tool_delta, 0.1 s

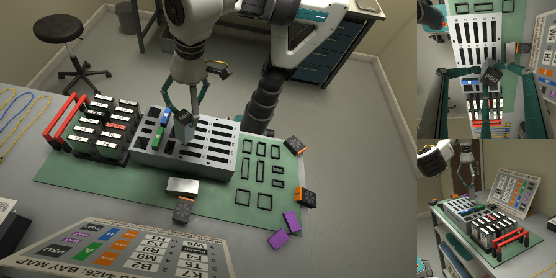R -10 471 383, 0 100 -1, -68 0 -73, 40, tips 0 -23 198, 26 11 199, -27 12 199. Base. Camera 1538, 8 83 55, 100 -10 0

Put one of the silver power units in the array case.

R425494498500499553485t500500500i490499498m509499498 B500500500
